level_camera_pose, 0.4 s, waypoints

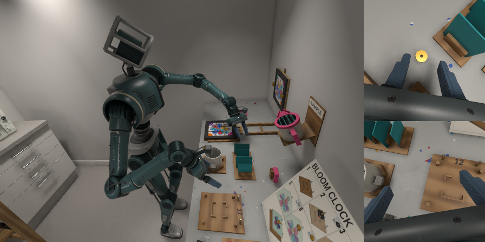R 29 589 514, 56 82 14, 25 0 -97, 110. L 257 677 857, 24 81 -53, -91 0 -42, 46. Base. Camera 751, -9 52 85, 99 16 0
R507647379556582514525500403110 L564669464524581447409500458046 B500500500

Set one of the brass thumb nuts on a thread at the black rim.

L566675458520581445406500466046
